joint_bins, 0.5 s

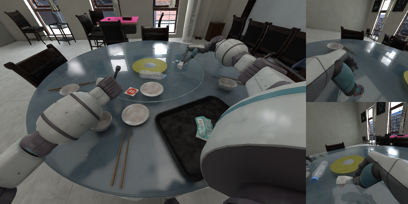R joints 44 76 7 45 133 -78 -37, 598 -863 103, 22 65 -73, 97 -8 22, 0, tips 21 49 154, 30 64 155, 6 61 154. L joints 102 6 -80 95 13 -79 129, 795 -304 62, 35 -62 -70, -89 -46 -4, 62, tips 21 -17 154, 30 -99 155, 6 -99 154. Torso joints 278. Camera 230 -60 479, 46 -52 -71, -75 -66 0

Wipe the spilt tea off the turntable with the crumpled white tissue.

129 128 128 128 128 128 128 0 128 128 128 128 128 128 128 128 128 128 128 128 128 128 128 128 134 128 128 128 128 128 128 128 128 129 128
